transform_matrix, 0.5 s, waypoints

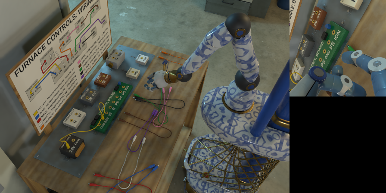R 522 113 972, 76 -7 -65, -64 5 -76, 24, tips 0 29 102, 14 8 146, -14 8 147. Base. Camera 127 1029 2071, 26 -58 -77, -91 -41 1
matrix: -0.084 -0.643 0.761 0.522 -0.996 0.051 -0.067 0.113 0.004 -0.764 -0.645 0.972; gripper: 0.024; thumb: 0.000 0.029 0.102; index: 0.014 0.008 0.146; middle: -0.014 0.008 0.147
base: 0.000 0.000 0.000

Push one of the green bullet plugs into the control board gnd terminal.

matrix: -0.083 -0.643 0.761 0.522 -0.997 0.050 -0.066 0.109 0.004 -0.764 -0.645 0.884; index: 0.014 0.007 0.146; middle: -0.013 0.008 0.147
